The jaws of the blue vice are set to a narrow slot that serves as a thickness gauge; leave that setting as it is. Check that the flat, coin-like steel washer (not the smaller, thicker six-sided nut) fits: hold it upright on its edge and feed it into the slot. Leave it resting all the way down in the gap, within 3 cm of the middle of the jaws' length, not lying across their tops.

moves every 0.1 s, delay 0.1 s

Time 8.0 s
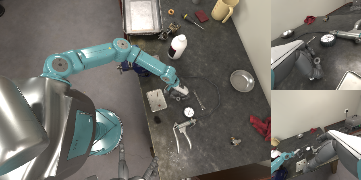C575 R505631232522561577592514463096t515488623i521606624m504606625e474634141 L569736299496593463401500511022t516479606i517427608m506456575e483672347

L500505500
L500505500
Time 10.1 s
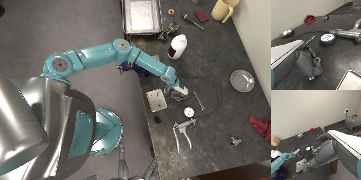C575 R505631232522561577592514463096t515488623i521606624m504606625e474634141 L569736298496593463401500511010t518472607i518437608m506456574e483672347

L500503499m500500497
Lm500500497
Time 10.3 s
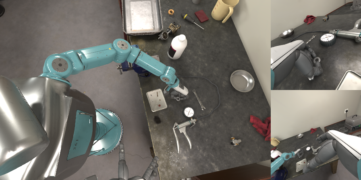C575 R505631232522561577592513463096t515488623i521606624m504606625e474634141 L569736298496593463401501511010t518472607i518437608m506456572e483672346

Lm500500497
Lm500500497
hold
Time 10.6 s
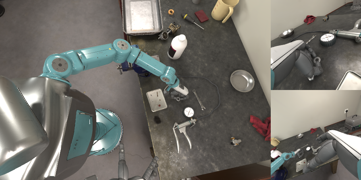C575 R505631232522561577592513463096t515488623i521606624m504606625e474634141 L569736298496593463401501511010t518471607i518437608m506456568e483672346

Lm500500497
hold
Lm500500497
hold
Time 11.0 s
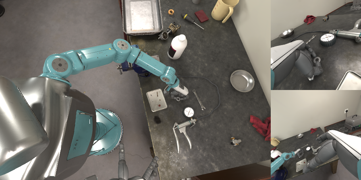C575 R505631232522561577592513463096t515488623i521606624m504606625e474634141 L569736298496593463401501511010t518471607i518437608m506456565e483672346

R500499500 L499502499m500499497
R500495500e499495500 L499498499e497500498
R500489500e498490501 L500491500e496497495
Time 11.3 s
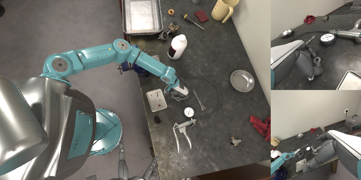C575 R505630232522561577592514463096t515488623i521606624m504606625e474633141 L569736298496593463401500511010t518471607i518437608m506456564e483672346

R499483500e497485501 L500484500e496492494
R499480500e497482501 L500480500e496487495
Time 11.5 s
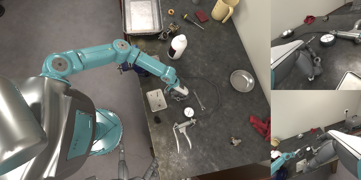C575 R505627232522561577592514463096t515488623i521606624m504606625e473630141 L569734298496593463401500511010t518471607i518437608m506455563e482671345

R500477500e497479501 L500476500e496485496
R500476500e497478501 L500474500e496483497
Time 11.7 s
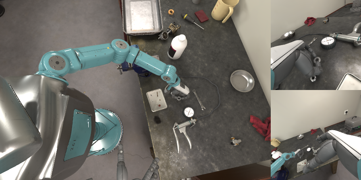C575 R505624232522561577592513463096t515488623i521606624m504606625e473628141 L569730298496593463401500511010t518471607i518437608m506455563e481669344

R500477500e497479501 L499478500e497483496
R500480500e497480500 L500480500e497483495
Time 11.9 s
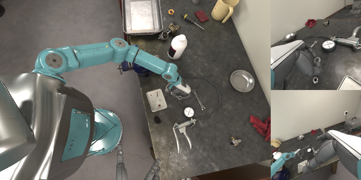C575 R505617232522561577592514463096t515488623i521606624m504606625e472621141 L569723298496593463401500511010t518471607i518437608m506455563e480664343

R500480500e497480500 L500480500e498483495
R501479500e497480500 L500479499e498482496
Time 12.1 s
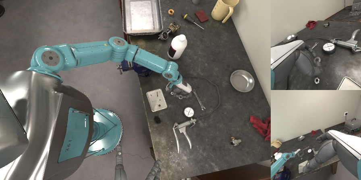C575 R505613232521561577592514463096t515488623i521606624m504606625e471616141 L569719298496593463401500511010t518471607i518437608m506455563e480660342

R500480500e497481500 L500480500e498482496
R500481500e497481500 L500481501e498482496
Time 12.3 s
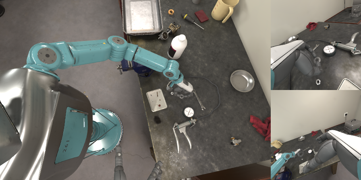C575 R505609232522561577592514463096t515488623i521606624m504606625e471612141 L569715298496593463401500511010t518471607i518437608m506455563e479656342

R500480500e498480500 L500480500e498482496
R500480500e498480500 L500480499e498481496
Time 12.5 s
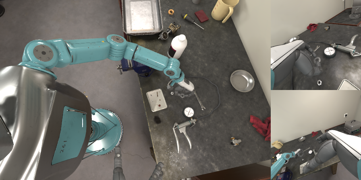C575 R505604232522561577592514463096t515488623i521606624m504606625e470608141 L569711298496593463401500511010t518471607i518437608m506455563e479652341

R500479500e498480500 L500479500e499481496
R500480500e498480500 L500480501e499481496
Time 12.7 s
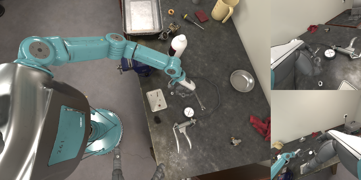C575 R505600232522561577592513463096t515488623i521606624m504606625e470604142 L569706298496593463401500511010t518471607i518437608m506455563e479648340

R500479500e498480500 L500480500e499481496
R500480500e498480500 L500481499e499481496
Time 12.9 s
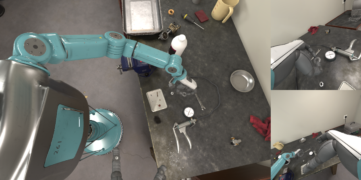C575 R505596232522561576592514463096t515488623i521606624m504606625e469599142 L569702298496593463401500511010t518471607i518437608m506455563e479644339

R501480500e498480500 L500480500e499481496
R501479500e499479500 L500478500e499481497
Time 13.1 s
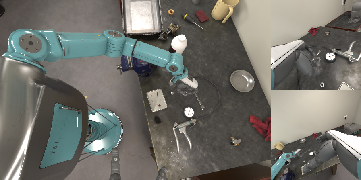C575 R505591232522561577592514463096t515488623i521606624m504606625e469595142 L569698298496593463401500511010t518471607i518437608m506455563e478640338

R500479500e499480500 L500479500e499481497
R499479500e499480500 L500480500e499482496
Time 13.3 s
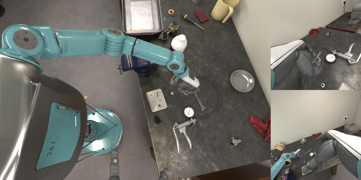C575 R505587232522561577592514463096t515488623i521606624m504606625e469591142 L569693298496593463401500511010t518471607i518437608m506455563e478636338

R500480500e499480500 L500480500e499482496
R500481500e499480500 L500480500e499482496
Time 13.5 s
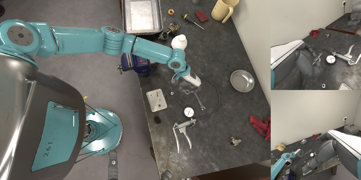C575 R505582232522561577592514463096t515488623i521606624m504606625e468586142 L569689298496593463401500511010t518471607i518437608m506455563e478632337

R500480500e499480500 L500480500e499482496
R500481500e499481500 L500482500t498496497e499482495
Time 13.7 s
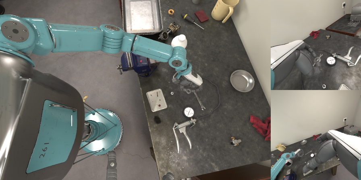C575 R505578232522561577592514463096t515488623i521606624m504606625e468582142 L569685298496593463401500511010t518471607i518437608m506455563e478629336

R501485500e499484499 L500486500e499483493
R500491500e499489499 L500491500e499490494
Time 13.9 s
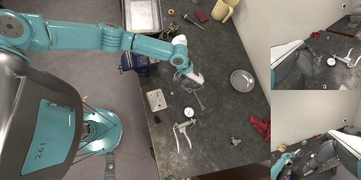C575 R505574232522561577592514463096t515488623i521606624m504606625e468579142 L569681298496593463401500511010t518471607i518437608m506455563e478625335

L500496500e499497497
hold
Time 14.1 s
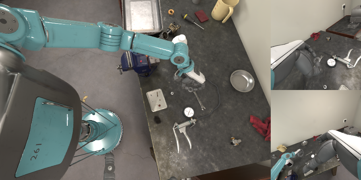C575 R505573232522561577592513463096t515488623i521606624m504606625e468577141 L569679298496593463401500511010t517471607i518437609m506455563e477624334

hold
R501499500
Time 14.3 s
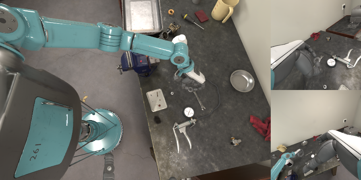C575 R505573232522561577592514463096t515488623i521606624m504606625e468577141 L569679298496593463401500511010t517471607i518437609m506455563e477624334

hold
hold
L487502509504505496500
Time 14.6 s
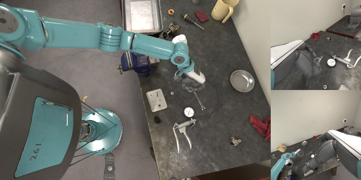C575 R505573232522561577592514463096t515488623i521606624m504606625e468577141 L569679298496593463401500511010t517471607i518437609m506455563e477624334

L472505517509510493500
L462507522511512492500
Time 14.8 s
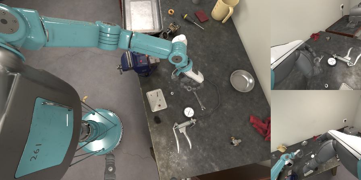C575 R505573232521561577592514463096t515488623i521606624m504606625e468577141 L564680302498595469402504518010t517471607i518437609m506455563e472627340

L460506523511513492500
L459506523511513492500
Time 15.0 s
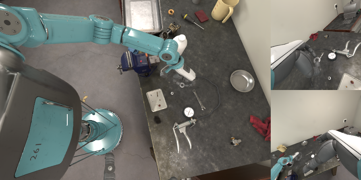C575 R505573232522561577592514463096t515488623i521606624m504606625e468577141 L558681306501597475403508525010t517471607i518437609m506455563e468628344

L458506524511512492500
L457506525510512492500
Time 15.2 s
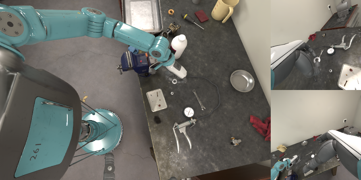C575 R505573232521561577592514463096t515488623i521606624m504606625e468577141 L547683312506599485408512537010t517471607i518437609m506455563e456627356

L456506526510512492500
L456507526511512492500
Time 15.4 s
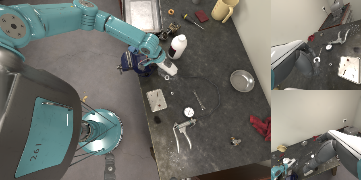C575 R505573232521561577592514463096t515488623i521606624m504606625e468577141 L540684317510599490411514543010t517471607i518437609m506455563e452626360

L458507525511512492500
L461506524510512492500
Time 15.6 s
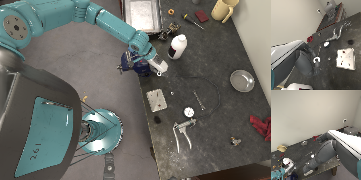C575 R505573232522561577592514463096t515488623i521606624m504606625e468577141 L529686324517598498417515554010t517471607i518437609m506455563e441620370

L464505523510513492500
L467505521510513492500
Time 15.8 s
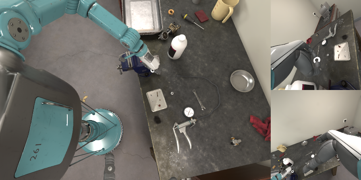C575 R505573232522561577592514463096t515488623i521606624m504606625e468577141 L521687329524597504424516563010t517471607i518437609m506455563e435614375

L469505519510513492500
L472505518510513492500
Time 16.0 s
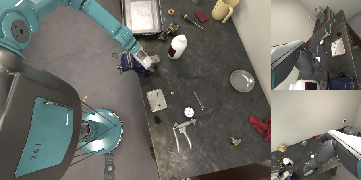C575 R505573232522561577592514463096t515488623i521606624m504606625e468577141 L515688333530595508431516571010t517471607i518437609m506455563e432609378

L474505517509513492500
L476505516509514493500
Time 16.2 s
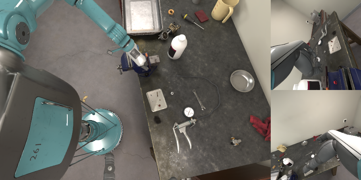C575 R505573232522561577592514463096t515488623i521606624m504606625e468577141 L510689337537592511439515578010t517471607i518437609m506455563e429605380

L477504515509514493500t501497498
L480504514509514492500
